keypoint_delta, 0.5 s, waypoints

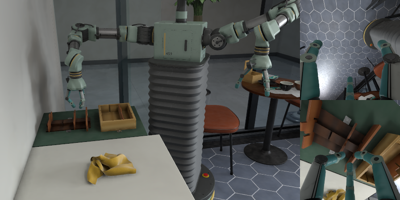R -373 531 1343, 0 100 -1, 98 0 22, 28, tips 0 -22 146, 19 11 147, -19 11 146. L 475 378 1173, 0 100 0, -95 0 33, 142, tips 0 82 147, 71 -41 147, -71 -41 147. Base. Camera 641, 0 35 94, 100 0 0

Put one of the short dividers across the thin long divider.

R478518496495500499504500501t500501500i500500500m500500500 L500500500 B500500500
